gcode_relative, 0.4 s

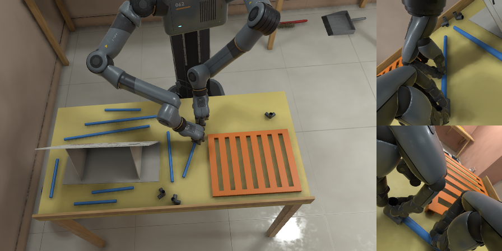R 534 -109 807, 0 2 -100, 42 91 1, 0, tips 16 40 123, 24 49 124, 6 48 124, -13 41 61. L 447 -78 817, -2 -1 -100, -100 7 2, 7, tips 16 -36 124, 24 -58 124, 6 -60 124, -14 -42 56. Base. Camera 1183 -210 2051, -50 6 -86, 21 97 -6

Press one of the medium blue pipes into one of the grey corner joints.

T1 G91 G1 X0.4 Y0.3 Z19.7 A0.0 B0.0 C0.0 S30.8
T1 M100 (thumb) -0.8 -24.0 2.0
T1 M100 (index) 2.9 28.6 1.7
T1 M100 (middle) 0.0 23.4 2.3
T1 M100 (ring) 0.2 -1.1 6.2
T2 G91 G1 X0.0 Y0.0 Z0.0 A0.0 B0.0 C0.0 S0.0
